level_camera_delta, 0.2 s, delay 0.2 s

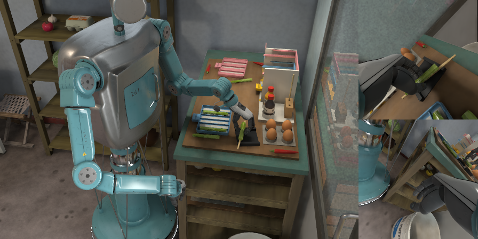R -38 1153 1014, 0 100 0, 42 0 91, 19, tips 15 30 124, 24 64 125, 6 64 126. L 252 1007 1281, 0 100 0, -96 0 28, 18, tips 15 -30 124, 24 -64 125, 7 -63 125. Base. Camera 1836, -2 59 81, 100 3 0

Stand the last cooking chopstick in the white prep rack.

R500500500500500500501t500500500i500500500m500500500 L500519500500500500501t500500500m500499500
